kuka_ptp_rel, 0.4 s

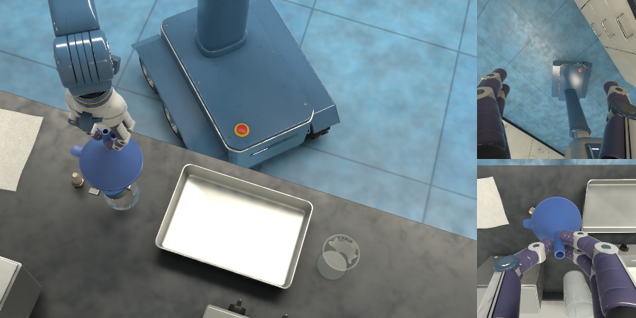R joints 161 49 74 -46 -81 -60, 499 -560 291, 0 0 -100, 67 74 0, 7, tips 0 -12 145, 12 12 146, -12 12 146. L joints 161 0 82 0 -79 90, 547 225 391, 0 0 -100, 0 -100 0, 126, tips 0 75 145, 12 -74 147, -12 -74 147. Torso joints 756. Camera 1007 -639 1295, -34 24 -91, 46 89 6

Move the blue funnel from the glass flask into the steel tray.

R: PTP_REL {A1 0.53, A2 -3.06, A3 -4.68, A4 3.05, A5 -4.61, A6 -2.52}
R: GRIP(0.0)
R: SET_thumb({thumb_x 0.0, thumb_y 1.7, thumb_z -0.7})
L: PTP_REL {A1 0.04, A2 -0.08, A3 0.02, A4 0.05, A5 -0.01, A6 0.01}
